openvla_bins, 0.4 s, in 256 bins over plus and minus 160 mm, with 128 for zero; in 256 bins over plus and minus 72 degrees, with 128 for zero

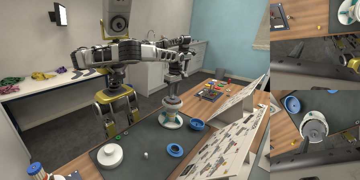R 221 18 763, 3 90 44, -86 25 -45, 42. L 337 -145 952, 4 90 44, -93 20 -32, 70. Base. Camera 578, -3 -90 -44

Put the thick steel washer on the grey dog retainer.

77 142 115 128 122 125 105 128 128 128 128 128 128 161 128 128 128
